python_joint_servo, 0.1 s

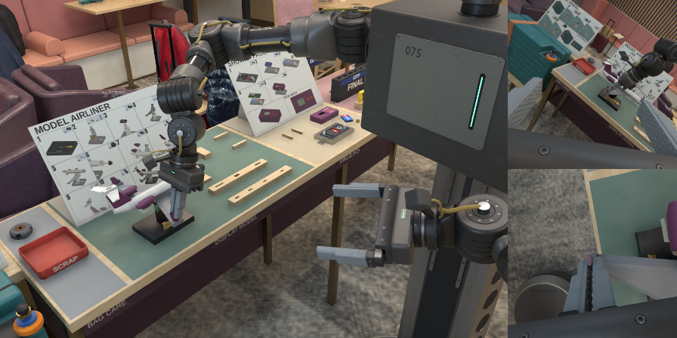R joints 76 62 -92 109 -63 -20 -60, 510 -395 131, 30 7 -95, 21 -98 0, 4. L joints 36 42 -42 143 -34 -32 -87, 440 55 346, 51 -84 -19, -78 -55 30, 110. Torso joints 877. Base. Camera 859 451 787, -49 -70 -52, -81 58 -3
right.servo_j([1.329, 1.083, -1.601, 1.897, -1.101, -0.345, -1.054])
right.gripper.move(0.004)
left.servo_j([0.620, 0.739, -0.736, 2.489, -0.600, -0.564, -1.523])
left.gripper.move(0.110)
torso.move(0.877)
base.move(0.000, 0.000, 0.000)

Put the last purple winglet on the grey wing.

right.servo_j([1.324, 1.083, -1.602, 1.897, -1.096, -0.348, -1.056])
right.gripper.move(0.000)
